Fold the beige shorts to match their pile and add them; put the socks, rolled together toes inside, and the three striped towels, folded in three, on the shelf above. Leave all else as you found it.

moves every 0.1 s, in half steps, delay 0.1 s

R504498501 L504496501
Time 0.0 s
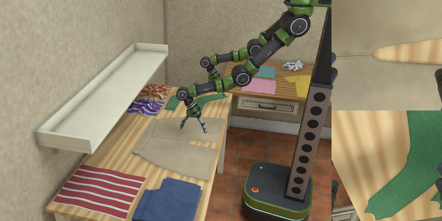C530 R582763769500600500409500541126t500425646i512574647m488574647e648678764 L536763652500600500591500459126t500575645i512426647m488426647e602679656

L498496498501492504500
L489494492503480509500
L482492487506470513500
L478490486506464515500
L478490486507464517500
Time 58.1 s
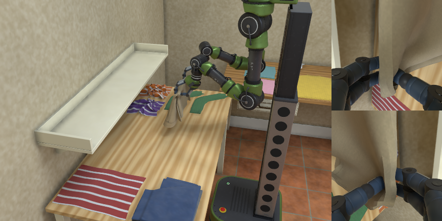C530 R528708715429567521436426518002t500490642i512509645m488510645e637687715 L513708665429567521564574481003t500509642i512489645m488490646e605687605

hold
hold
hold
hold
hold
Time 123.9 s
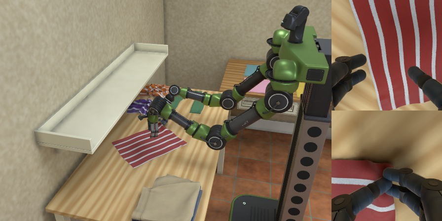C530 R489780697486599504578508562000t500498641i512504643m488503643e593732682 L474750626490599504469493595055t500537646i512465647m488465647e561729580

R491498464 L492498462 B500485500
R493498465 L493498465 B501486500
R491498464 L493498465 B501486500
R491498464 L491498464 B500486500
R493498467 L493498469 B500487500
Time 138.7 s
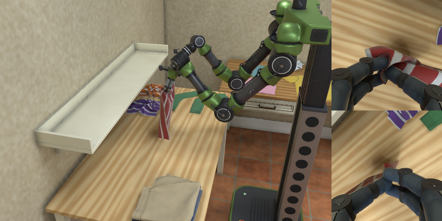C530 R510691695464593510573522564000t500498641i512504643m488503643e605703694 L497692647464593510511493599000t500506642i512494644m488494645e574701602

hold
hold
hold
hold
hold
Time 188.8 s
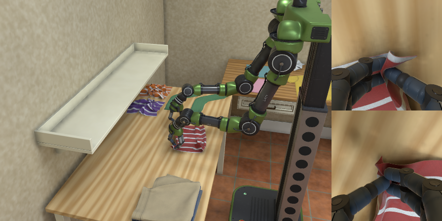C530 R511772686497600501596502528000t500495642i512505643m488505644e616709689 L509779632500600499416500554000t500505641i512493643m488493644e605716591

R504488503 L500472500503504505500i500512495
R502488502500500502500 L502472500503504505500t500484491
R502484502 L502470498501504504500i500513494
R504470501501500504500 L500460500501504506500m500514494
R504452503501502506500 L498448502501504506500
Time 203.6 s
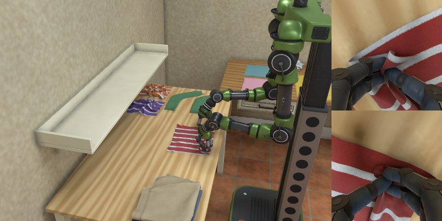C530 R557783682500600500596500529000t500495642i512505644m488505644e660720688 L550783628500600500430500571000t500506642i512493644m488493645e639719576

R496500501t500488504i500510503 L493498505t500512503i500491502m500491502
R494500499t500485503i500512502m500513502 L493498505t500517503i500486502m500485502
R494498499t500493501i500506501m500506501 L493498505t500505501i500495501m500495501
R496498501t500494500i500507500m500506500 L493500505t500509500i500490500m500490500
R496500501m500504500 L495500505t500503500i500496500m500497500
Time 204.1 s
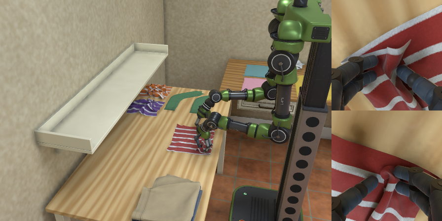C530 R555783682500600501596500529022t500480645i512518647m488518646e658720688 L548783629500600500430500572025t500522646i512480647m488480647e638719577

R494500501t500495500i500505500m500505500 L495498507t500509500i500491500m500491500
Ri500504500m500504500 L493498507t500503500i500497500m500497500
R494498501t500495500i500505500m500506500 L493498507t500509500i500491500m500491500
R494498501i500504500 L493500505t500503500i500497500m500497500
R494498501t500495500i500505500m500505500 L493500505t500509500i500491500m500491500
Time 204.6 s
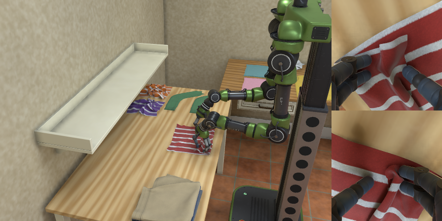C530 R554783682500600501596499529035t500473645i512525647m488525646e656720688 L547783630500600500430500572044t500531646i512470647m488470647e636719578

R496498499i500504500m500504500 L493500505t500503500i500497500m500497500
R496500499t500495500i500505500m500505500 L493498505t500509500i500491500m500490500
R496500499 L495498505
hold
hold
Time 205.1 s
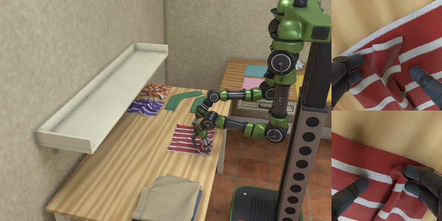C530 R552783682500600501596499529047t500467645i512531647m488531646e655720688 L545783631500600500430500572063t500541646i512461647m488460647e634720579

R500498500
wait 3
R502490500 L498490500
R500482502 L496480497
R500476502 L494474497
R498474502 L494474497
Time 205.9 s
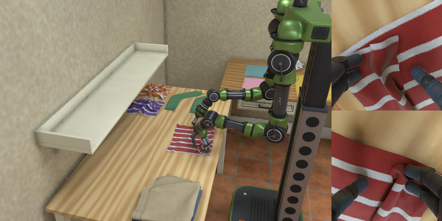C530 R552782683500600501596499529048t500467645i512532647m488532646e655720688 L544782631500600500430500572066t500542646i512460647m488459647e633720579

R498472502 L494474499
R499470504 L494470499
R508456515501496504500 L501458494502504502500
R518444529501490506500 L507444491501506506500
R524434538503488509500 L514434488503508509500
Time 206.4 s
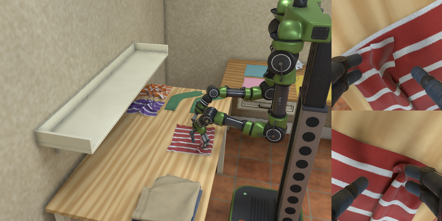C530 R551775684500600501595500530048t500467645i512532647m488532646e655720688 L543775631500600500430500572066t500542646i512460647m488459647e633720579

R526430542503486509500 L514430488503510509500
R524430544503486509500 L514430486503510509500
R522434542503486509500 L512434488503510509500
R516454529 L507454491
hold
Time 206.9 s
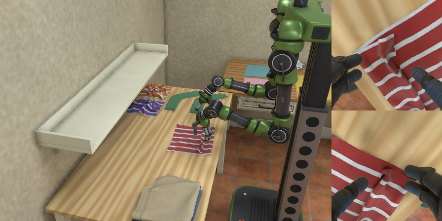C530 R556760693492600502592506539048t500467645i512532647m488532646e661720688 L545760628493600502436493577066t500542646i512460647m488459647e638719577

L502494498
hold
hold
R478500513500492498500t500496500i500505500m500504500 L472500514498512502500t500497500i500502500m500503500
R453502527499486496500t500494500i500506500m500506500 L441502529496524501500t500495499i500503499
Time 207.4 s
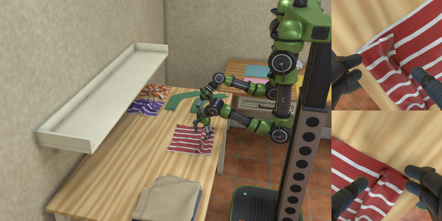C530 R557758695492600502591507541048t500467645i512532647m488532646e662720688 L546758628492600503437493577066t500542646i512460647m488459647e638719577

R433504538499482496500 L417504542494532501500t500498500i500502500
R429506540499480494500i500503500 L410506545494532501500t500495499i500505499m500505499
R429504540499480494500 L410504545494532501500t500501500i500500501m500501500
R433502538501480494500 L414502543495534503500t500501500i500499500
R435500539501480496500 L417500542495534503500
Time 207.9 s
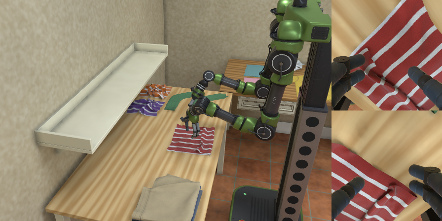C530 R544759702496600501585503553059t500461645i512537647m488537646e644719691 L529759636492600500455496589056t500537645i512464646m488464646e619719586

R435502539499480496500 L417502542495534503500
R433502538499480496500 L415502542496534501500
R436502537499480496500 L419504540496532501500
R456500524500486498500 L443502528498522502500
R480500511
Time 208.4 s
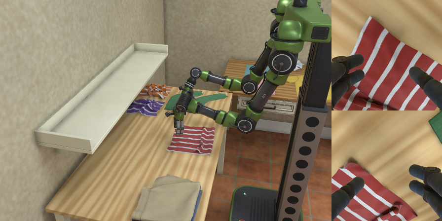C530 R527760712500600500575500566059t500461645i512538647m488538646e622712699 L508760646490600498482500598060t500539645i512462646m488462647e595713596

L498496502
hold
R504496499
B500499499
B505495492
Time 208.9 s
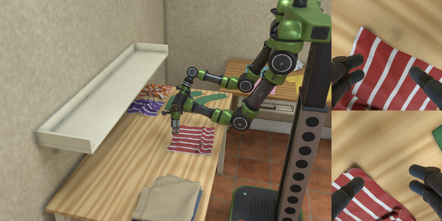C530 R526760712500600500574500567059t500461645i512538647m488538646e622711699 L506760647489599499485500599060t500539645i512462646m488462647e594712596

B513488478
B522479462
B528471448
B533464438
B536461432
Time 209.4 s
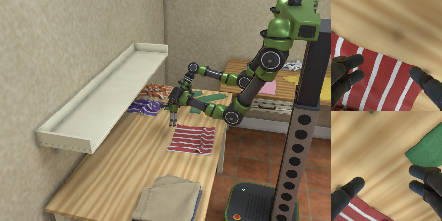C530 R530760736500600501581500559059t500461645i512538647m488538646e624711714 L503760673489599500495499600060t500539645i512462646m488462647e585712615

B537460431
B536462434
B532466440
B526472450
B519480464
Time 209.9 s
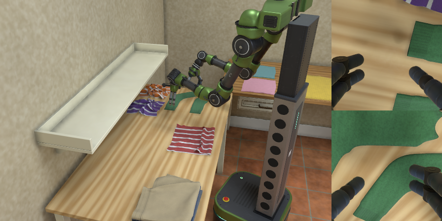C530 R550760793500600500593500537059t500461645i512538647m488538646e635712747 L508760739490599502520500598060t500539645i512462646m488462647e573712660

B511489480
hold
hold
hold
hold
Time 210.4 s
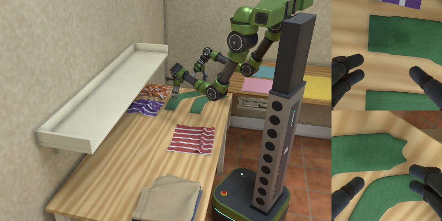C530 R558760807500600500595500531060t500461645i512538647m488538646e640712755 L513760756490599503527500596060t500539645i512462646m488462647e572712673

hold
hold
hold
hold
hold
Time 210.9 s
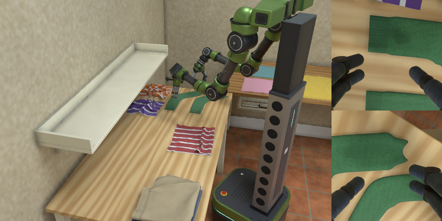C530 R558760807500600500595500531060t500461645i512538647m488538646e640711755 L513760756490599503527500596060t500539645i512462646m488462647e572712673

hold
hold
hold
R502502500 L502502500
R502514498e498514502 L502514498e498514502
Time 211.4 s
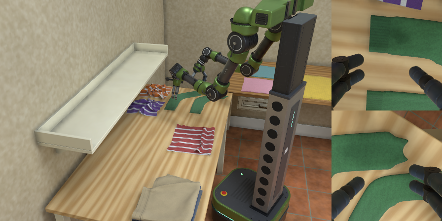C530 R558760807500600500595500531060t500461645i512538647m488538646e640711755 L513760756490599503527500596060t500539645i512462646m488462647e572712673

R502530498e498532502 L502530498e498532502
R500540498e498544502 L503540496e498544502
R500536498e498538502 L500536498e497538504
R500520498e498522502 L500522498e497522504
hold
